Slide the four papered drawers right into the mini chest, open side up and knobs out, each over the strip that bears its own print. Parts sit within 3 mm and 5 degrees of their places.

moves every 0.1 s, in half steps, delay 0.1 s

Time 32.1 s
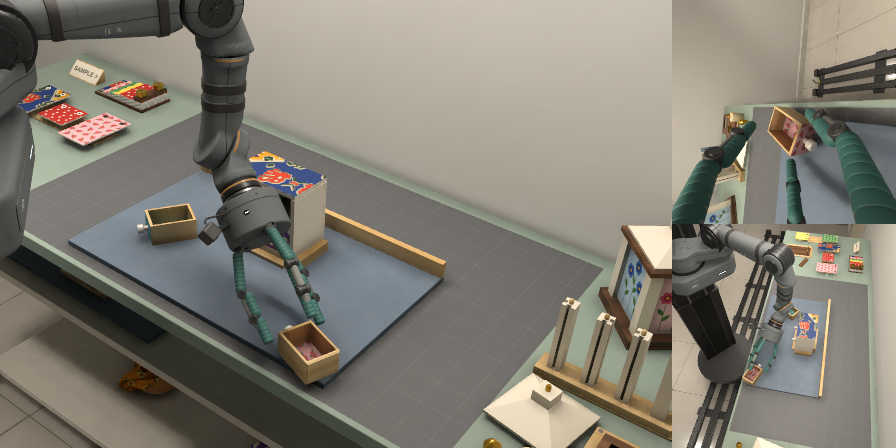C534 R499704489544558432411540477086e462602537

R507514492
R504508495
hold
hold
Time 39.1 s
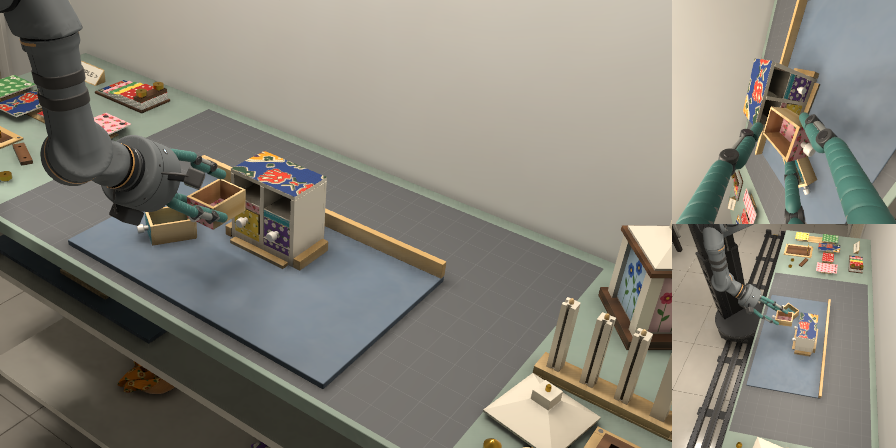C534 R460682539546560566552541426065e411580498

R511504512500502500500
R513506512
R513504512
R508502509
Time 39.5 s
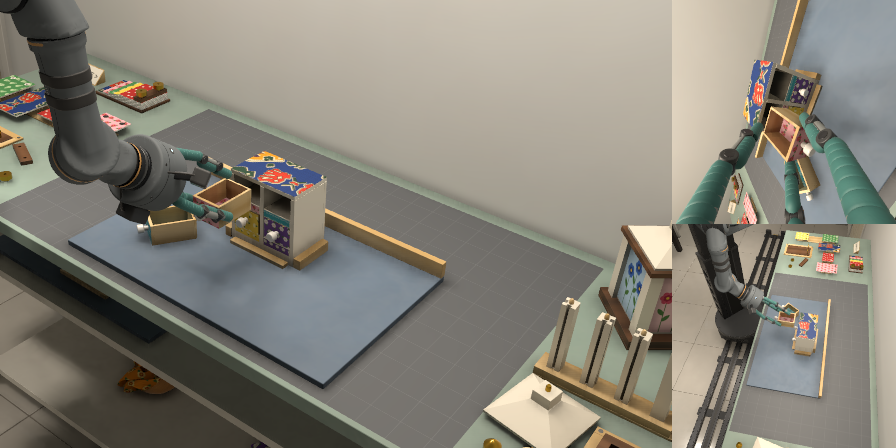C534 R462683541547560565552541425065e412581500

R505502506
hold
hold
hold
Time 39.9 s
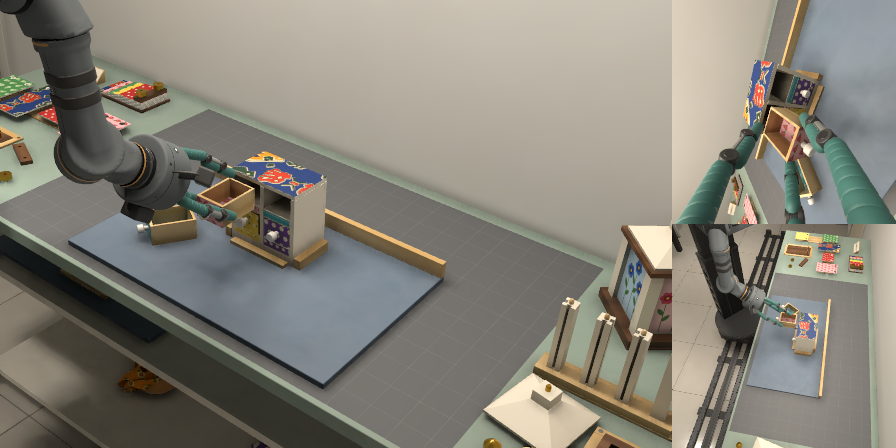C534 R463683542547560565552541425065e413582502

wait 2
R501500503500502500500
R502502507501502498500
R505504512501502498500
R509504518501502498500
R514502521
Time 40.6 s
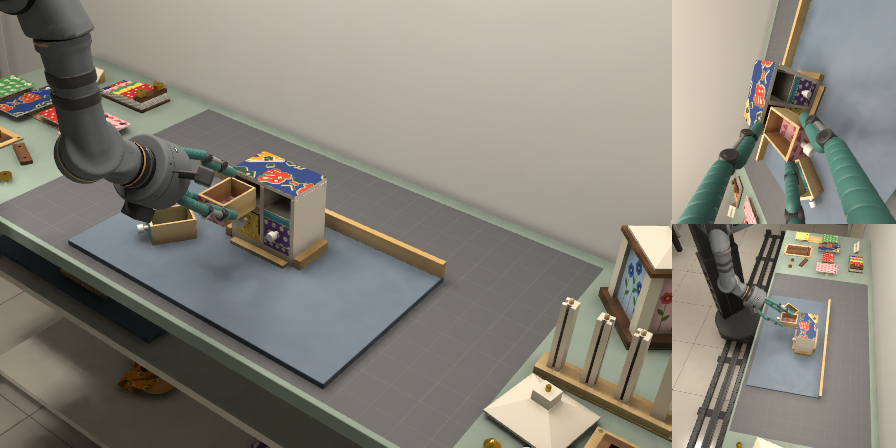C534 R463683544548559565551541425065e413583503

R516500524
R521498527
R524498531
R523500533
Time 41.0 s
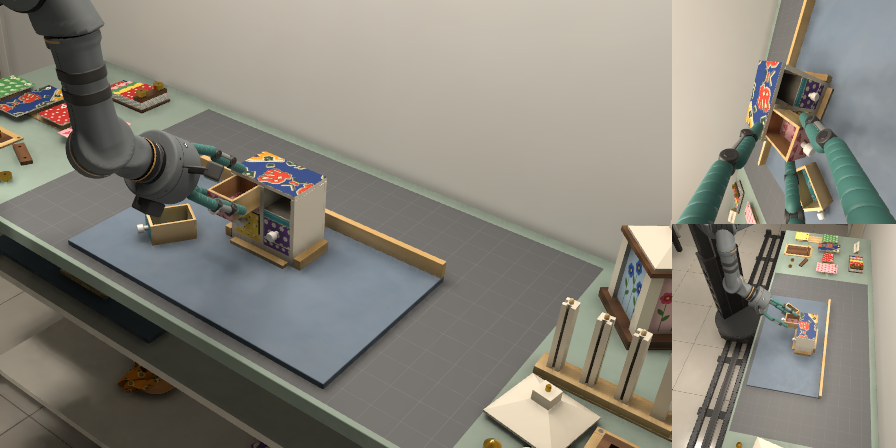C534 R467684549549559565551541424065e414583508

R521500532
R517500524
R510500514500502500511
R505500506
